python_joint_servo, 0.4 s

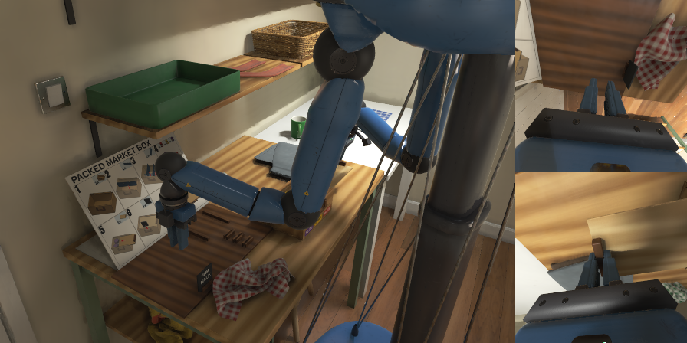R joints 19 -7 112 6 -95 -30, 418 -306 105, 20 4 -98, -21 98 0, 13. L joints 35 4 106 0 -110 70, 388 429 132, 0 0 -100, -97 -26 0, 18. Torso joints 757. Base. Camera -367 870 815, 63 -61 -48, -69 -72 0
right.servo_j([0.329, -0.120, 1.956, 0.106, -1.656, -0.519])
right.gripper.move(0.013)
left.servo_j([0.603, 0.074, 1.846, -0.005, -1.921, 1.225])
left.gripper.move(0.018)
torso.move(0.757)
base.move(0.000, 0.000, 0.000)

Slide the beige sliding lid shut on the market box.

right.servo_j([0.288, -0.141, 1.977, 0.100, -1.653, -0.480])
right.gripper.move(0.000)
left.gripper.move(0.028)
base.move(0.000, 0.000, 0.001)
